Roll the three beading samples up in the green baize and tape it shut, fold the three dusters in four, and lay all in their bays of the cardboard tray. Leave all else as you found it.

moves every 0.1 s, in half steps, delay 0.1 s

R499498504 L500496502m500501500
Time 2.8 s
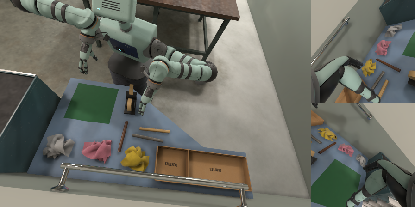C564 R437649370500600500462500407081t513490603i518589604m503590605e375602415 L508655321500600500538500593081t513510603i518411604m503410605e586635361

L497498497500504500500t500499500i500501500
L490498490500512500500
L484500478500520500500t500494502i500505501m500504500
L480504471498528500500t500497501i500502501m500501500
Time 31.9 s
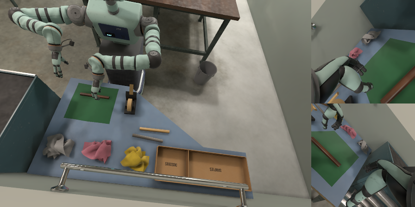C564 R386682386500600500488500401081t513490603i518589604m503590605e325648448 L441691350500600500513500599032t512483605i518438605m503439605e519642383

L582474445
L579482450
L576488455498498500500
L577494460
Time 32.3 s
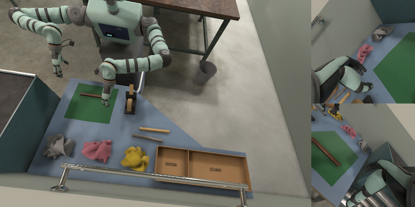C564 R386682386500600500488500401081t513490603i518589604m503590605e325648448 L459685337500600500513500599032t512483605i518438605m503439605e533642385

L579496460500498500500
L581498461
L584500463500498500500
L584500465
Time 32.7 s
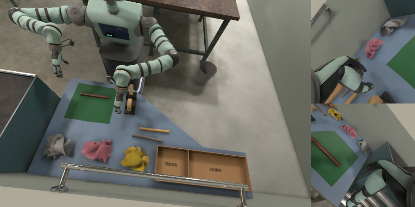C564 R386682386500600500488500401081t513490603i518589604m503590605e325648448 L476685328500600500511500599032t512483605i518438605m503439605e544643389

L583500467498498500500
L581500467498496498500
L579500468
L574502469500498500500
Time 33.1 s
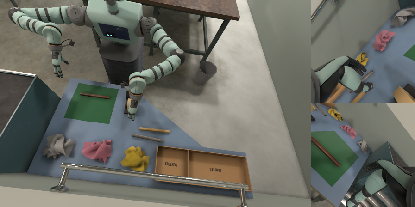C564 R386682386500600500488500401081t513490603i518589604m503590605e325648448 L494686319500600500510500600032t512483605i518438605m503439605e552645393

L574506471
L576520472e514510509
L576534472
L572546473
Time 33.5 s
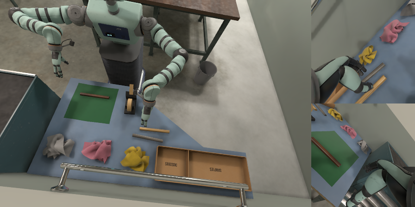C564 R386682386500600500488500401081t513490603i518589604m503590605e325648448 L511689312500600501509499600032t512483605i518438605m503439605e557647396

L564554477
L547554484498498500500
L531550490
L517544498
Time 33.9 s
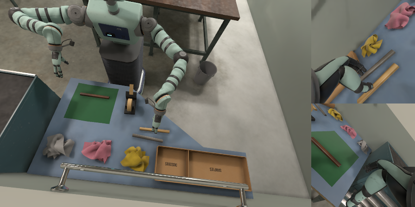C564 R386682386500600500488500401081t513490603i518589604m503590605e325648448 L525700306500600500508500600032t512483605i518438605m503439605e559653397

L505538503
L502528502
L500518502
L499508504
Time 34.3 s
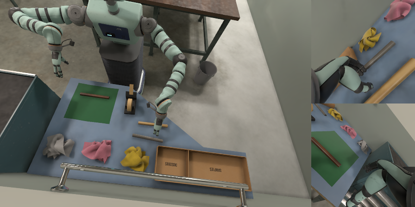C564 R386682386500600500488500401081t513490603i518589604m503590605e325648448 L527710306500600500508500600032t512483605i518438605m503439605e558657397

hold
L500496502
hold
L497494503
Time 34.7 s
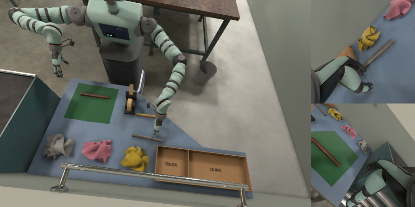C564 R386682386500600500488500401081t513490603i518589604m503590605e325648448 L527711306500600500508500600032t512483605i518438605m503439605e558658397

L494490517
L491486533
L488486544
L487488550500502500500
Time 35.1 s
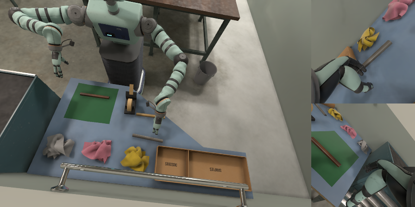C564 R386682386500600500488500401081t513490603i518589604m503590605e325648448 L526710309500600500508500600032t512483605i518438605m503439605e561657399

L487496548
L488504543
L493510529
L497516516
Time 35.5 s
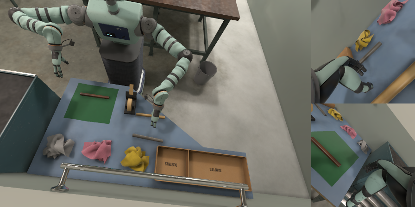C564 R386682386500600500488500401081t513490603i518589604m503590605e325648448 L523709319500600499509501600032t512483605i518438605m503439605e567654404

L499518506
L500518502
L500516502e492504492
L502512502
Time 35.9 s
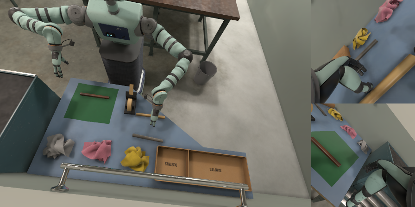C564 R386682386500600500488500401081t513490603i518589604m503590605e325648448 L523714321500600500509500600032t512483605i518438605m503439605e567656405

hold
hold
hold
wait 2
L497498503
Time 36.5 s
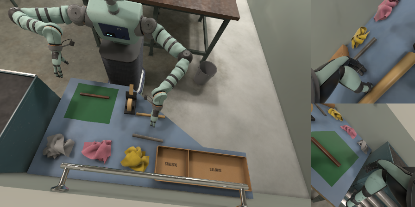C564 R386682386500600500488500401081t513490603i518589604m503590605e325648448 L523716321500600500509500600032t512483605i518438605m503439605e567656404

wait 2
Lt501501500
hold
Lt501497500i500502500m500503500
Lt501498500i500501500m500501500
Lt501492499i499504500m500502500
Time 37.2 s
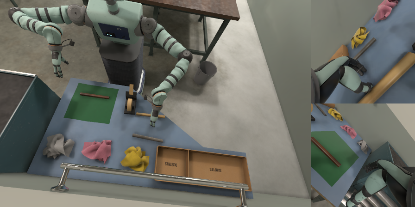C564 R386682386500600500488500401081t513490603i518589604m503590605e325648448 L523716321500600500509500600030t512482605i518439605m503440605e567656404

Lt501486497i499507499m500503499
Lt502483496i499510498m500505499
Lt501487496i500509498m500506499
Lt499506502i501499501m500501501
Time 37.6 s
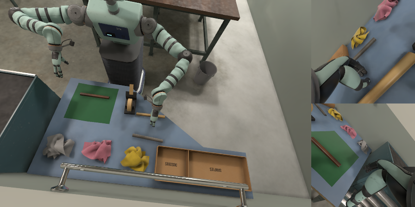C564 R386682386500600500488500401081t513490603i518589604m503590605e325648448 L523716321500600500509500600009t514468602i517448604m503444604e567656404

Lt499506503i501499502m500503501
Li500500502m500503501
Lt500500501i500503500m500505500
Lt500498500m500501500
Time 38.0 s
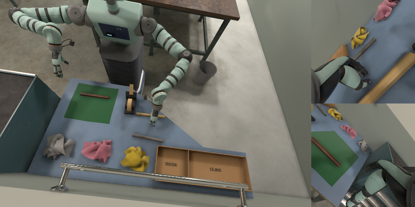C564 R386682386500600500488500401081t513490603i518589604m503590605e325648448 L523716321500600500509500600012t513472604i518448606m503448605e567656404

Lt501492498i500505498m500502499
L500496502t501487496i499508497m500504498
Lt501486495i499509497m500505498
hold
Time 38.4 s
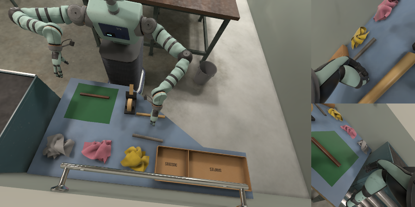C564 R386682386500600500488500401081t513490603i518589604m503590605e325648448 L523716321500600500509500600000t514463602i517454603m503451604e567656404

Lt499509503i501496502m500498502
Lm500497502
hold
hold
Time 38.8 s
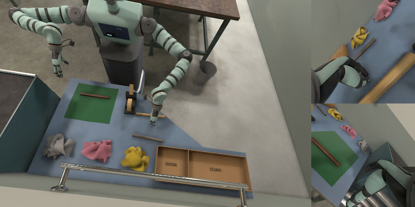C564 R386682386500600500488500401081t513490603i518589604m503590605e325648448 L523716321500600500509500600005t512469604i518451605m503451605e567656404

L500492502t500503500i500498500m500498500
L500486502i500497500m500497500
L500480502t500504500i500496500m500496500
L499478504
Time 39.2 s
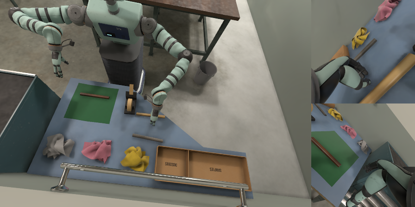C564 R386682386500600500488500401081t513490603i518589604m503590605e325648448 L523714321500600500509500600011t512472604i518449605m503449605e567655404

L499480506t500504500i500496500m500496500
L498484508i500498500m500498500
L497486512t501505500i500496500m500496500
L497486516t501503500i500498500m500498500
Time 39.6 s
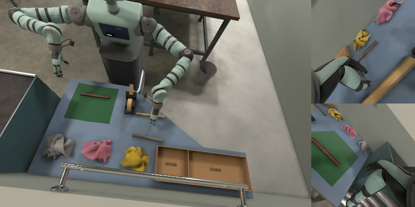C564 R386682386500600500488500401081t513490603i518589604m503590605e325648448 L522711322500600500509500600019t512477604i518445605m503445605e568654405

L497488522t500505500i500495500m500495500
L496490528t500502500i500498500m500498500
L494494527t500505500i500495500m500495500
L494498525
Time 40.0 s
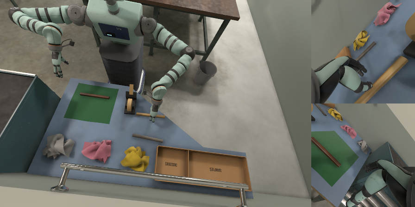C564 R386682386500600500488500401081t513490603i518589604m503590605e325648448 L522709327500600499509501600027t513481604i518441605m503441605e570652407

L495508521t500503500
L496518518
L498520510
L499520506
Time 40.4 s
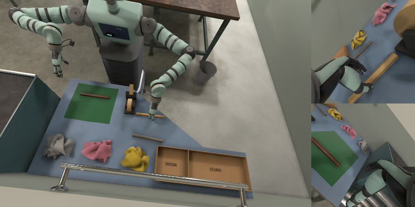C564 R386682386500600500488500401081t513490603i518589604m503590605e325648448 L521712331500600500509500600034t513484604i518437605m503437605e571652409

L502516502
L502510502
hold
hold
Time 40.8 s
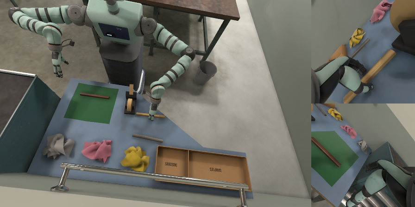C564 R386682386500600500488500401081t513490603i518589604m503590605e325648448 L521716331500600500509500600034t513484604i518437605m503437605e571654409

hold
Lt500496500i500505500m500505500
Lt500495500i499503500m500502500
Lt501489498i499506499m500503499
Lt501483496i499509498m500505499
Lt501485496i500509498m500505499
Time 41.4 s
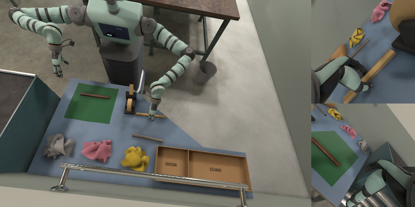C564 R386682386500600500488500401081t513490603i518589604m503590605e325648448 L521716331500600500509500600025t513479604i517441605m503440605e571654409

Lt501490497i500507498m500505499
Lt501491498i500508498m500504499
Li500509498
Lt501490497m501504499
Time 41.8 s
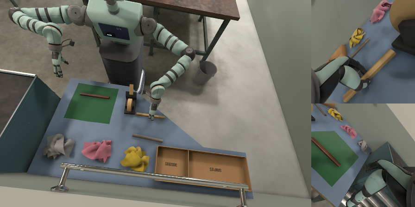C564 R386682386500600500488500401081t513490603i518589604m503590605e325648448 L521716331500600500509500600014t513471603i517445604m503444604e571654409

L500498502t501489497i500509498
Lm500505499
Li499509497
hold
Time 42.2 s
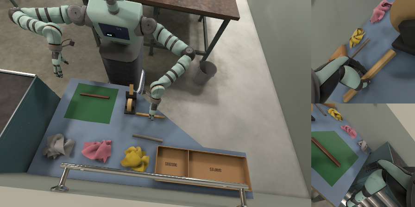C564 R386682386500600500488500401081t513490603i518589604m503590605e325648448 L521716331500600500509500600014t513471603i518445605m504445605e571654409

hold
L502480500t502488496
L504460499
L505442497
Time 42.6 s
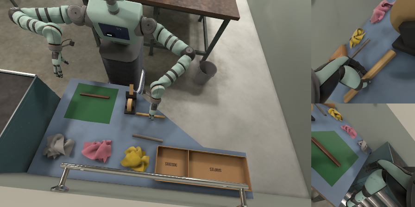C564 R386682386500600500488500401081t513490603i518589604m503590605e325648448 L521714331500600500509500600013t513471603i517446604m503446605e571653409

L501430494
L492424490504500501500
L479420483506500499500
L458424478506500499500
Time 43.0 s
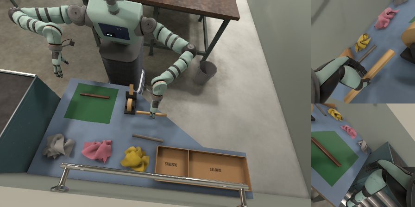C564 R386682386500600500488500401081t513490603i518589604m503590605e325648448 L521700329500600501509499600013t514471603i517446604m503446605e571648409

L439432478508500500500
L431454489509500498500t501487496i500509498
L426476502509500498500
L422490509508500500500e448492460
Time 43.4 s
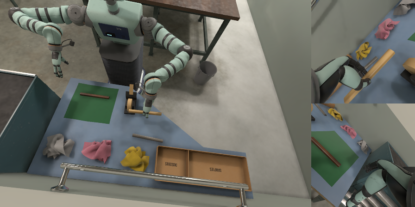C564 R386682386500600500488500401081t513490603i518589604m503590605e325648448 L509687325501600507509493599012t514471603i517446604m503446605e562644400

L417496514508500500500
L408496516510500500500
L401496519510500500500
L401498523509500498500
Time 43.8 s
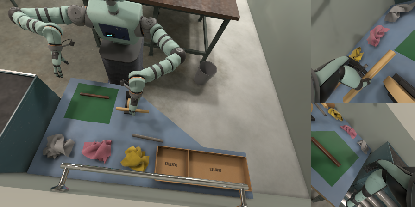C564 R386682386500600500488500401081t513490603i518589604m503590605e325648448 L490686327501599515509485599012t514471604i517446605m503446605e549643392

L401496523509500498500
L403496523510500500500
L406498524510500500500
L413498524510500500500
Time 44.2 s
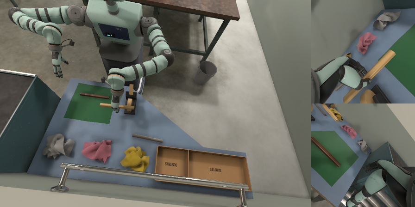C564 R386682386500600500488500401081t513490603i518589604m503590605e325648448 L467686332502597523508477597012t514471604i517446605m503446605e532641385

L419500525510500500500
L421512532512500501500t500487495i500510497m501504499
L422526538515500499500
L425540543516500500500
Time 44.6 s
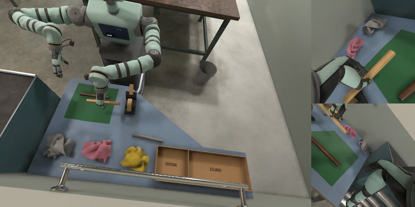C564 R386682386500600500488500401081t513490603i518589604m503590605e325648448 L448688338503595532508468594012t514471604i517446605m503446605e515641382

L429548544516500500500
L439552544515500499500
L450552542514500501500
L466548533512500501500
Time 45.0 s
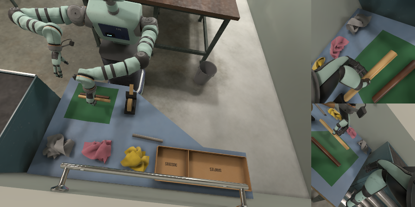C564 R386682386500600500488500401081t513490603i518589604m503590605e325648448 L432698348505590544507456590012t513471604i518447605m504445605e500646383

L480544526508500500500
L491540523
L497532516
L500524510
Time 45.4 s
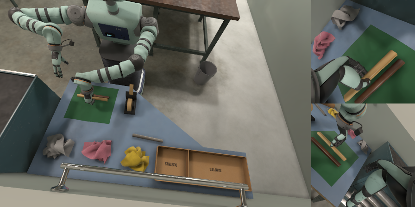C564 R386682386500600500488500401081t513490603i518589604m503590605e325648448 L426709354505587550507450586012t513471604i518447605m504445605e494653384

L501516506
L503508505
L503502503t502487495m500505498
hold
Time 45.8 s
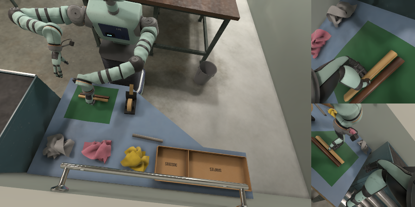C564 R386682386500600500488500401081t513490603i518589604m503590605e325648448 L425714356505587550507450586012t513471604i518447605m504445605e494655384

L502498502
hold
hold
hold
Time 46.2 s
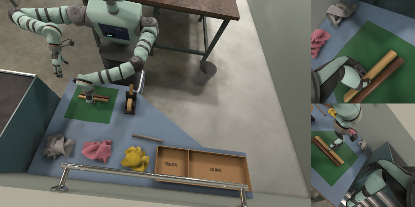C564 R386682386500600500488500401081t513490603i518589604m503590605e325648448 L425714356505587550507450586012t513471604i518447605m504446605e494656384

hold
L503496503
hold
L504496501
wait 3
Lt501493498i500505499m500502500
L502494502t500501500i500501500m500501500
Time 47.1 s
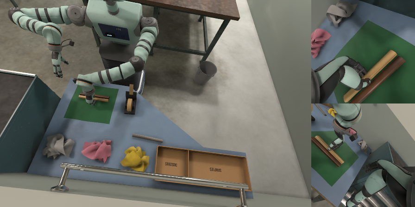C564 R386682386500600500488500401081t513490603i518589604m503590605e325648448 L426714355505587550507450586012t513471604i518447605m504446605e495655384

L502492500i500499500m500499500
L502492498i500501500m500500499
L502490498t500505500i500496500m500496500
L502488498t499509501i500494500m500494500
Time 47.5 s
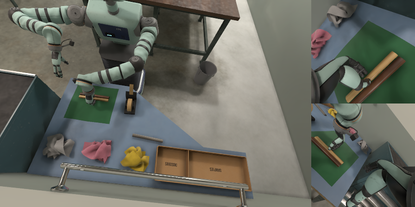C564 R386682386500600500488500401081t513490603i518589604m503590605e325648448 L426713355505587550507450586013t513472604i518446605m504445605e494655384

hold
Lm500498500
hold
hold
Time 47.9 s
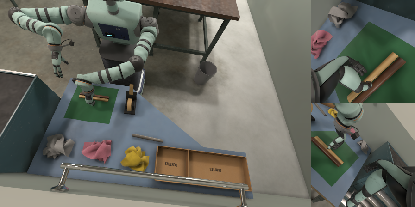C564 R386682386500600500488500401081t513490603i518589604m503590605e325648448 L426712355505587550507450586027t512480604i518441605m504440605e494655384

L502478498496500501500t500502500i500499500m500499500
L505458495492500500500i500498500m500498500
L510446490487500501500t500502500
L517442481485500503500
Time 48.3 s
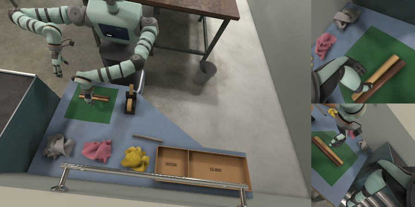C564 R386682386500600500488500401081t513490603i518589604m503590605e325648448 L426707353504589546508454589030t512482604i518439605m504439605e495652384

L525446469485502503500
L536454457485502501500
L550458443485502501500
L558462433484502500500
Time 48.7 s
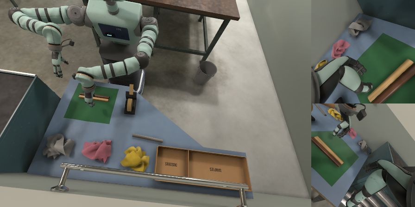C564 R386682386500600500488500401081t513490603i518589604m503590605e325648448 L432696344503594535509465593032t512483604i518438605m504438605e501646383

L567466431484502500500
L573470432485502503500
L574478435485502503500
L575484441484502500500
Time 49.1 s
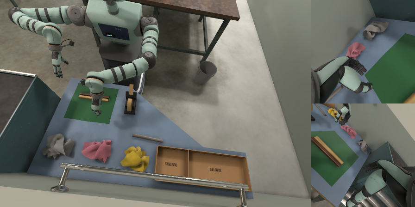C564 R386682386500600500488500401081t513490603i518589604m503590605e325648448 L447690328502597524511476596032t512483604i518438605m504438605e510644382

L575492449485502501500e543502501
L575496457489502502500
L581498461489502502500
L586502462489502502500
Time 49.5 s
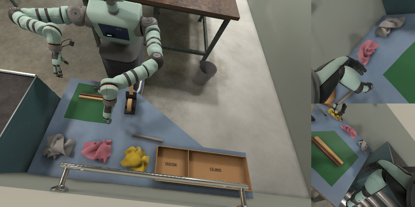C564 R386682386500600500488500401081t513490603i518589604m503590605e325648448 L463689316502599514513486598032t512483604i518438605m504438605e521645382

L588504464491502502500
L589506467492502500500
L589508469490502500500
L585510470489502502500
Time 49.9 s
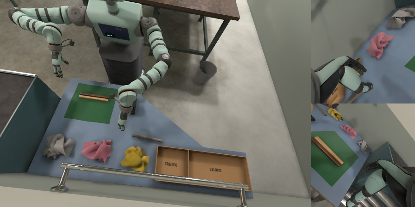C564 R386682386500600500488500401081t513490603i518589604m503590605e325648448 L483690307501600507515493599032t512483604i518438605m504438605e532648384

L582510471491504502500
L578512472492504500500
L576522474494502501500
L574532473
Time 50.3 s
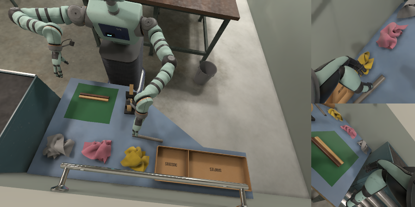C564 R386682386500600500488500401081t513490603i518589604m503590605e325648448 L501694299500600501518499598032t512483604i518438605m504438605e541652387

L569542474
L558548478
L538546488
L517540498
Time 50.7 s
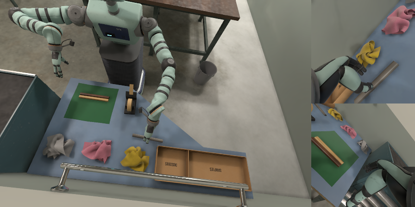C564 R386682386500600500488500401081t513490603i518589604m503590605e325648448 L515704293500600501518499598032t512483604i518438605m504438605e541658387

L505528503
L501516504
L501506504
hold
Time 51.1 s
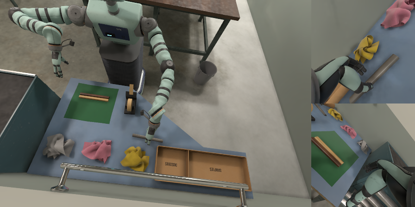C564 R386682386500600500488500401081t513490603i518589604m503590605e325648448 L516711293500600500518500598032t512483604i518438605m504438605e540661387

L499496504
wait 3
L499496504
L497496505
hold
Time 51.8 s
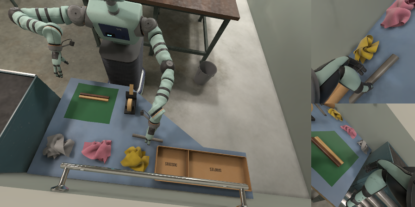C564 R386682386500600500488500401081t513490603i518589604m503590605e325648448 L516711293500600500518500598032t512483604i518438605m504438605e540661387

hold
hold
L501502504
L501508504e488502497
L499514504e486504497
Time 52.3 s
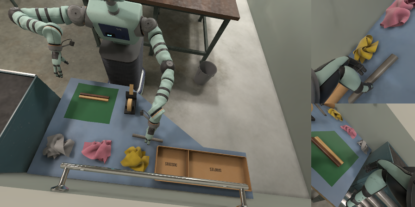C564 R386682386500600500488500401081t513490603i518589604m503590605e325648448 L516712293500600500518500598032t512483604i518438605m504438605e540662387

L499516504
L502516502
L502510502
hold
